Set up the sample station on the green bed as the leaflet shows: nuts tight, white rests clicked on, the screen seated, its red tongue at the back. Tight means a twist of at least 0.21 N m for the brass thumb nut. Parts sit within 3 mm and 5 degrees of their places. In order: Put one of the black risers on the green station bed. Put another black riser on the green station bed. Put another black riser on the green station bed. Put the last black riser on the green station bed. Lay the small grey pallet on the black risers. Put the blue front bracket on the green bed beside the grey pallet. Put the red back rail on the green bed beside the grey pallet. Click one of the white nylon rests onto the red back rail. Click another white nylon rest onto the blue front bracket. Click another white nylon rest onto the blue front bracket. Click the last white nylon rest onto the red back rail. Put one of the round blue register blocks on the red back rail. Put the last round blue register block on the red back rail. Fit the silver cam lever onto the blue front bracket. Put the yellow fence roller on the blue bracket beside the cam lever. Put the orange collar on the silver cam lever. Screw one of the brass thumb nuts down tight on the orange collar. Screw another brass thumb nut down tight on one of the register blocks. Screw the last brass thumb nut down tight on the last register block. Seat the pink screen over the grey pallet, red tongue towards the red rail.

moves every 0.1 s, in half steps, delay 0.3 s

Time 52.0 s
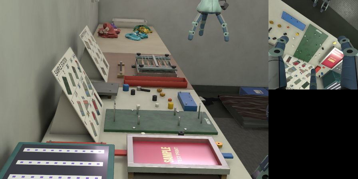C518 R574551599499600500506500400142t500418647i571541647m429541647e657484624

hold
R500508500
R502524500e500522500
R502540500e500544500
R504548500e498556500
R502544500500500500500e500552500
R496546500e500548500
R496542500e500544500
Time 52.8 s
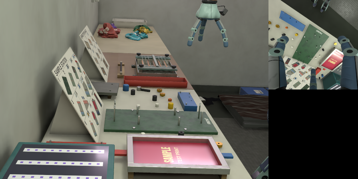C518 R574558599500600500506500400142t500418647i571541647m429541647e657488624

R500536500e502542500
R500528500e502540502
R498514500500500502500e502530502
hold
R500500500
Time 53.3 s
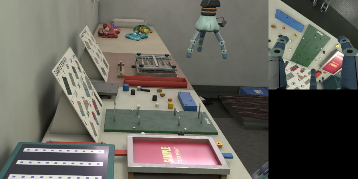C518 R574568599500600500506500400142t500418647i571541647m429541647e657501624

hold
hold
R493506509t500503500i497498500m503498500
R486510520t500512500i490494500m510494500
R479514528500502500500i490494500m510494500
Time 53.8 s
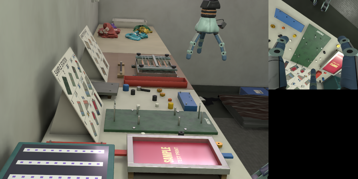C518 R574570599499600500506500400142t500418647i571541647m429541647e657505624

R475516533t500510499i491495499m509495499
R474518535500502498500t500507499i491495499m509495499
R472518535500502500500t500506500i490495500m510495500
R472520535500502500500t500506500i489494500m511494500
R474520535500502500500t500506500i489494500m511494500
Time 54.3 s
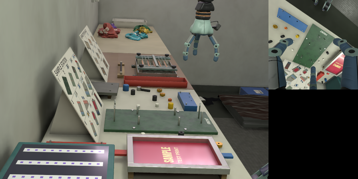C518 R569573606499600500505500400120t500431646i559534647m441534647e654506625

R474520535t500507500i490494500m510494500
R474520535500502500500t500508500i490494500m510494500
R473520533t500508500i490494500m510494500
R471522533500502502500t500509500i490494500m510494500
R473522533502502502500t500509500i490494500m510494500
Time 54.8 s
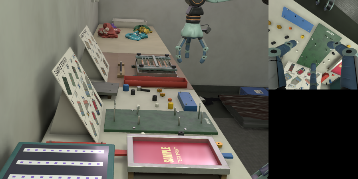C518 R562578615500600500503500400091t500441646i544526647m456525647e648509626

R476522535502502500500t500511500i490494500m510494500
R475522533500502500500t500512500i490494500m510494500
R473524533500502500500t500512500i490494500m510494500
R473524533500502500500t500512500i496497500m504497500
R475526533t500512500i495497500m505497500
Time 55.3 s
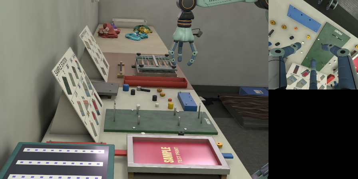C518 R554584625500600500501500400059t500456646i529517647m471517647e641513628

R475526533500502502500t500512500
R475526533t500505499i490495497m510495497
R475528531500502500500t500503500i499499500m501499500
R477528531t500506498i492495497m508495497
R477530529500502500500t500513495i487492493m513492493
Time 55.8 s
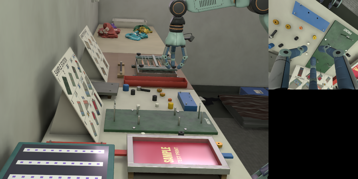C518 R547591634500600500499500400033t500474647i521512647m479512647e634518631

R477530529t500501501i503502501m497502501
R477530529t500496502
R479532528500502500500
R481534528
R481534526
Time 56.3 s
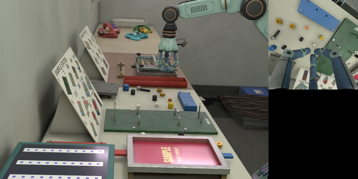C518 R541599642500600499498499400015t500482645i513507643m487507643e627525635

R480536524502502502500
R482538522
R482538522500502500500
R484540522
R486544518
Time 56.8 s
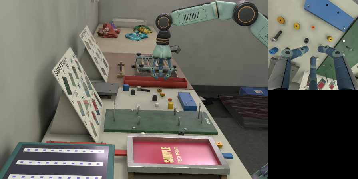C518 R536608649500600500496500400031t500476646i520512646m480512646e621532638

R489544513
R493546511
R495544509
R497542506
R498534504
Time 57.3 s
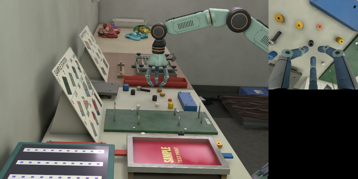C518 R532619654501600500496500400031t500476646i520512646m480512646e616539641

R500524502
R500514500
hold
hold
R500500500
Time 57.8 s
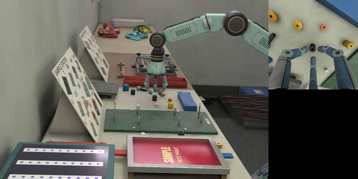C518 R531629655501600500496500400031t500476646i520512646m480512646e613543642

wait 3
R498504502
R496512502
R498522502
R500528500t500505500i496498500m504498500
R500526500
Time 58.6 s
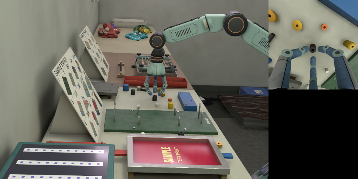C518 R531630655500600500496500400031t500476646i520512646m480512646e613543642

R500516500t500505500i496498500m504498500
R500506500t500505500i496497500m504497500
Rt500505500i496498500m504498500
Rt500505500i496497500m504497500
Rt500503499i496498498m504498498
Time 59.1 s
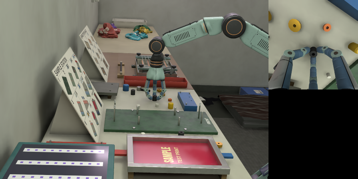C518 R531635655501600500496500400022t500482647i517510647m483510647e612546642

Rt500509495i488493493m512493493
Rt500515491i481489487m519489487
Rt500517490i479488486m521488486
Rt500516491i480488487
R500496498
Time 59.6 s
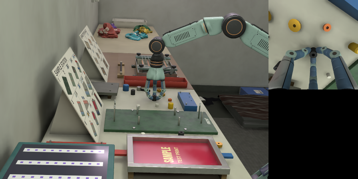C518 R531635655500600500496500400016t500485647i514508646m486508646e612546642

R503478488
R509460473i480489488
R522454443500498500500
R529460414500496500500
R534468402500494500500
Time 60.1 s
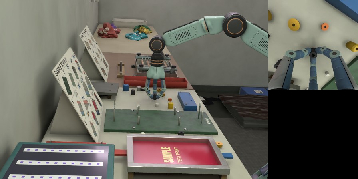C518 R531632654500600500496500400015t500485646i514508646m486508646e612545641

R533474400500494500500
R535478400500494498500
R535480400500494498500
R535482398500494500500
R533484400498494500500
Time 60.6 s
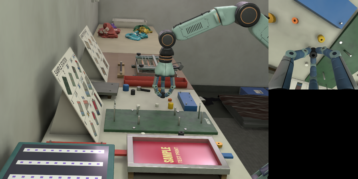C518 R539623630500600500500500400015t500485646i514508646m486508646e620532631

R531488412498496498500
R525494431500496498500
R514508458
R504518485
R500516500
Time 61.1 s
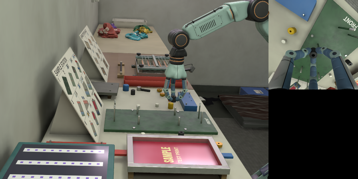C518 R548619604500600500505500400015t500485646i514508646m486508646e627525621

hold
hold
hold
hold
R500502502
R500506504
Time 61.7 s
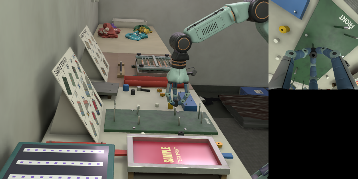C518 R549622601500600500506500400015t500485646i514508646m486508646e627526619

R500510504m520487487
R500512504
R500510502
R500510500
R500510500
R500510500
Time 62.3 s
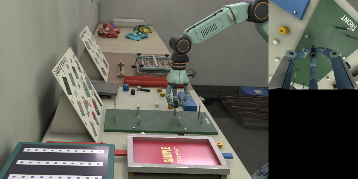C518 R549624602500600500506500400015t500485646i514508646m486508646e626526619

hold
hold
hold
R500524498
R500544498t500512494i485492492m516490491
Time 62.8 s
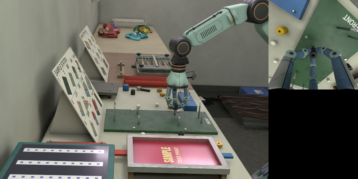C518 R549626602500600500506500400015t500485646i513508646m486508646e626527619

R500538498t500504498i495497497m506497497
R500518500t500499500i501500500m499501500
Rt500497500i503501500m497502500
Rt500495500i504502500m496502500
Rt500493500i505503500m495503500
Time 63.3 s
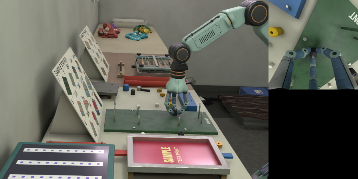C518 R549633601501600500506500400016t500484646i514508646m486508646e624529618

hold
hold
hold
hold
R500476500
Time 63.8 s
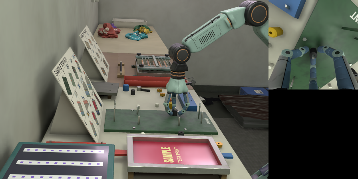C518 R549633601500600500506500400030t500477646i520511646m480511646e624530618

R500450496
R500438478500492500500
R499440454500484500500
R498458430500476500500
R499478412500470500500
R500490403500466500500
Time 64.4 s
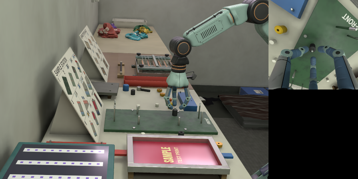C518 R549624599500600500508500400031t500476646i520512646m479512646e626527618

R500498405498466500500
R500502405498466500500
R500506403500466500500
R500512403500466500500
R500518407498468500500
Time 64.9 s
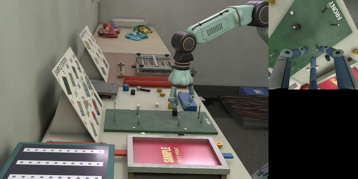C518 R549618576500600500535500406031t500476646i520512646m479512646e626530608

R499532432498476500500
R500542460498486500500
R500538482498494500500
R499528494
R500514500
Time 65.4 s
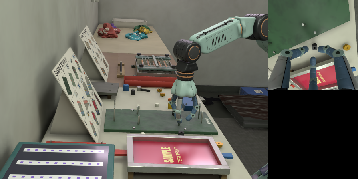C518 R549622552500600500561500421031t500476646i520512646m479512646e622542595

hold
hold
hold
hold
R500508502
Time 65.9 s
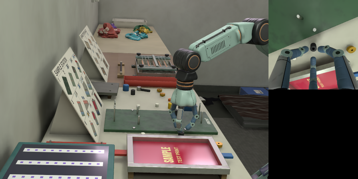C518 R549628550500600500563499422031t500476646i520512646m479512646e621545594

R502516502
R502524502
R500528500t500504500i497498500m504498500
R500526500
R500516500i497498500
R500506500t500504500i496498500m504498500
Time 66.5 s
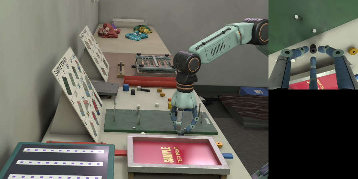C518 R549632550500600499563499422031t500476646i520512646m479512646e620545594

Rt500504500m504498500
Ri496498500m504498500
Rt500504500i496498500m504497500
Rt500502499i496498498m504497498
Rt500509496i488493494m512493493
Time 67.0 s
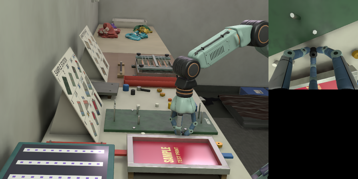C518 R549635550500600500563499422020t500482646i516509646m484509647e620547593

Rt500515492i481489488m519489487
Rt500516491i480489487m521488486
R500496500m520489487
R500478504
R500460514
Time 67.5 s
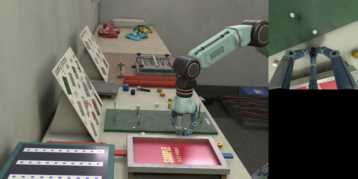C518 R549635550500600500563499422015t500484646i514507646m487508646e620547593

R500450536500504500500m520488487
R500450558500508500500
R502456574500510500500
R502464578502510500500
R502476570502508500500
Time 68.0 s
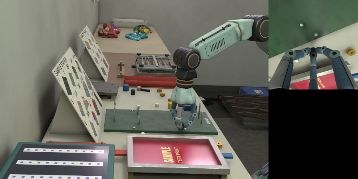C518 R549628554500600499562500422015t500485645i514507646m487508646e621542596

R502488552500506500500
R501502528500504500500
R501514510
R500514500i480491488m519488487
hold
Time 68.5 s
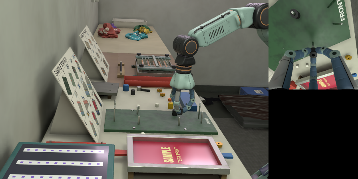C518 R550620573499600499555500417015t500485645i514507646m487508646e625531606

hold
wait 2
R500502500
R502508502
R502512502
R500510500
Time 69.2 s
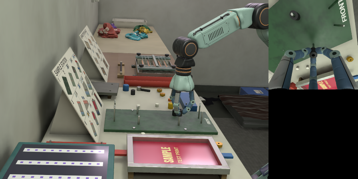C518 R550622574500600500555500417015t500485645i513507646m486508646e625531607

R500510500
R500512500
R500510500
R500506500
hold
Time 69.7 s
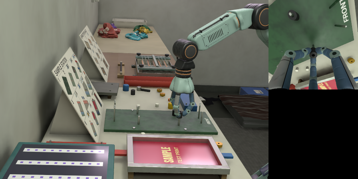C518 R550624574500600500555500417015t500485645i513507646m486508646e625532607

hold
R502522500
R502542502t500511495i485494492m515490491
R500536500t500504498i495498497m506497497
R500518500t500499500i501500500m499501500
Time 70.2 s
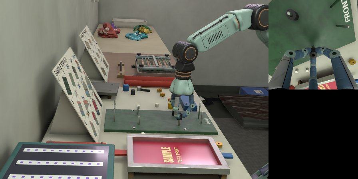C518 R550626574500600500555500417015t500485645i513507646m486508646e624532607

R500506500t500497500i503501500m498502500
Rt500495500i504502500m496502500
hold
hold
Rt500498500i502502500m498501500
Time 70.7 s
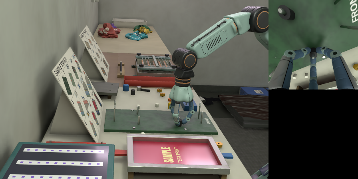C518 R550633574500600500555500417019t500483646i515508646m484509646e623535606

Rt500498501i502501501m498501500
Ri502501501
hold
R500496500t500499500
R500472500
R498448504
R493438531
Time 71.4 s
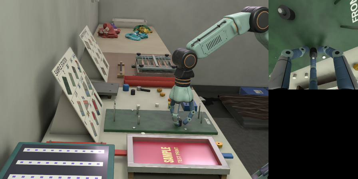C518 R550633574500600500555500417029t500477647i520511647m480512646e623535606

R484442560
R479460587
R477478601
R477488607
R475492607
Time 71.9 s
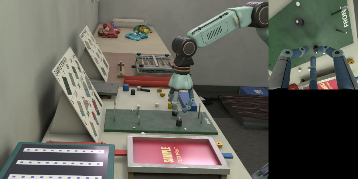C518 R549621580499600500555500417030t500477646i520511647m480512646e626530610

R473494607
R475496605
R475498607
R475500607
R476502609
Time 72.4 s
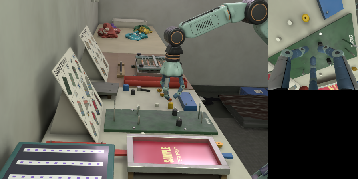C518 R542617609500600499555500417030t500477646i520511647m480512646e624528622

R477502605
R478502591
R482504576
R488506554
R491508531
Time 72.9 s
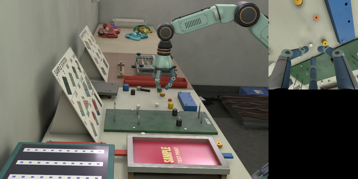C518 R536616638500600500555500417030t500477646i520511647m480512646e620532634

R496504515
hold
hold
hold
B501501501
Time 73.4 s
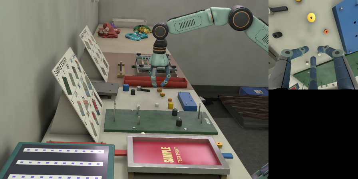C518 R533618651500600500555500417030t500477646i520511647m480512646e617537640

B505505502
B510510504
B515515506
B520520509
B524524511
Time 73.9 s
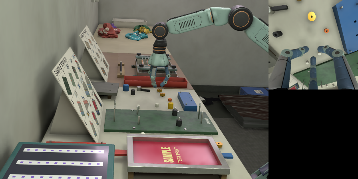C518 R532617650499600500555500417030t500477646i520511647m480512646e616537638

B527528513
B530530514
B533533515
B535535515
B536537516
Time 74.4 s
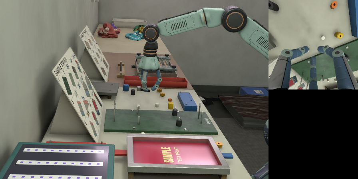C518 R519618630499600500559500419030t500477646i520511647m480512646e606537624

B536537517
B536537517
B536536516
B534535515
B531532514
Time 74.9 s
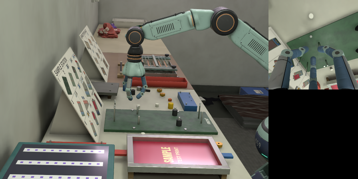C518 R502618599500600500564500423030t500477646i520511647m480512646e589537599

B529529513
B525525512
B521521510
B516516507
B512512505
